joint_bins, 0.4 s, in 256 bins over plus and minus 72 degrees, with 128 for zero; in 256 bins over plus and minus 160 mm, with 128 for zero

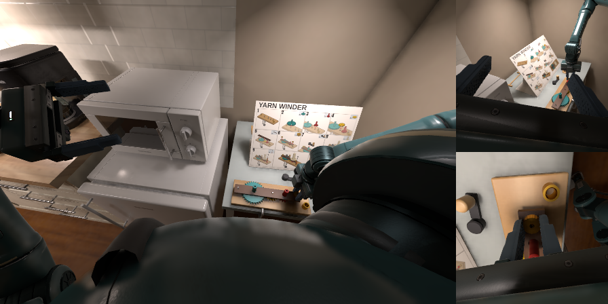R joints 11 99 -62 132 -122 48 165, 208 -390 884, 0 -1 -100, -89 45 0, 22. L joints 35 10 -1 113 97 -89 126, 413 51 1260, -2 -100 -7, -92 4 -38, 110. Torso joints 494. Base. Head -28 49. Camera 98 -36 1420, 59 -31 -75, -46 -89 0

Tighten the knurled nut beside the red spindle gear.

128 128 128 128 129 128 123 38 128 128 128 128 128 128 128 255 128 128 128 128 128 128
